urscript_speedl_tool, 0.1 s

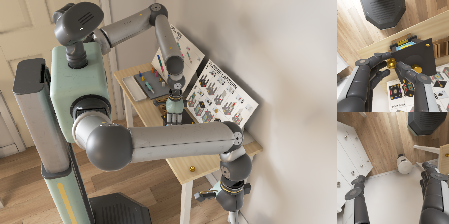R 165 854 492, 0 100 0, -24 0 97, 126, tips 0 -75 145, 23 74 147, 0 74 147, -23 74 147. L 24 1022 1061, -4 100 -2, 2 2 100, 20, tips 0 17 144, 23 -13 145, 0 -21 148, -23 -12 145. Base. Camera 1209, 0 67 74, 100 0 0

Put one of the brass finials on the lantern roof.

speedl(in_tool([0.000, 0.000, 0.000, 0.00, 0.00, 0.00]), a=5) # right
rq_move(0) # right
set_thumb([0.000, 0.000, 0.000]) # right
set_index([0.000, 0.000, 0.000]) # right
set_middle([0.000, 0.000, 0.000]) # right
set_ring([0.000, 0.000, 0.000]) # right
speedl(in_tool([0.026, 0.128, -0.019, 0.08, -0.01, -1.88]), a=5) # left
rq_move(246) # left
set_thumb([0.000, 0.000, 0.000]) # left
set_index([0.000, 0.000, 0.000]) # left
set_middle([0.000, 0.000, 0.000]) # left
set_ring([0.000, 0.000, 0.000]) # left
set_base([0.000, 0.000, 0.00])
